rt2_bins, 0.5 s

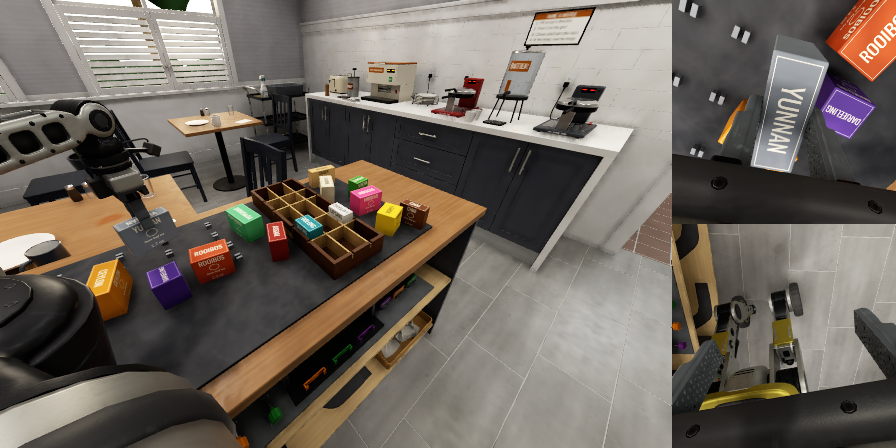R 291 -179 267, 0 0 -100, 0 -100 0, 110. L 220 654 171, 1 0 -100, -1 -100 0, 35. Base. Head 35 35. Camera 111 51 472, 66 47 -58, 58 -81 0

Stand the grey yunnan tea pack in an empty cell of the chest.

0 128 128 128 128 128 128 0 195 68 133 128 129 190 179 128 128 128 128 128
